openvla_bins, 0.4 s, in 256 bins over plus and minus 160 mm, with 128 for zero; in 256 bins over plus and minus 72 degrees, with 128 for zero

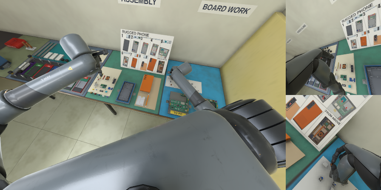R 257 -163 827, 0 48 88, 9 -87 48, 0, tips 17 36 107, 25 55 108, 6 44 69, -13 40 61. L -253 -164 554, 0 48 88, 34 83 -45, 96, tips 17 13 122, 29 -106 123, 6 -107 125, -18 -107 121. Base. Camera 676, 0 -48 -88

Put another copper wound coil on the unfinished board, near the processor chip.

127 170 93 128 118 110 1 128 128 128 128 128 128 128 128 125 128 129 126 128 128 128 128 128 128 255 128 128 128 128 128 128 128 128 128 128 128 128 128 128 128
